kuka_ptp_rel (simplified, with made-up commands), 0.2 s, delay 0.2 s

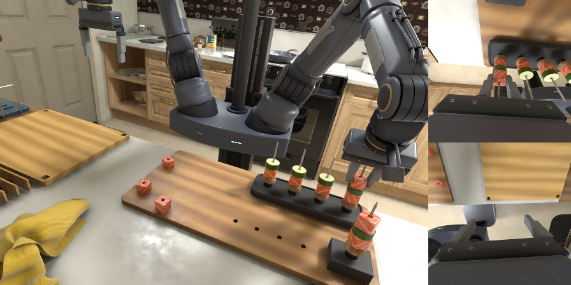R joints -18 -7 -22 102 -23 83 -2, 331 -339 262, 0 0 -100, 0 -100 0, 110. L joints 9 33 -12 78 -20 86 -14, 426 392 121, -41 2 -91, -6 -100 0, 29. Torso joints 521. Base. Camera 976 228 421, -85 -26 -46, -34 94 9

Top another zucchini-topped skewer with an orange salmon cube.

L: PTP_REL {A1 -0.14, A2 0.22, A3 0.06, A4 -0.94, A5 0.08, A6 0.77, A7 -0.07}
L: GRIP(39.4)
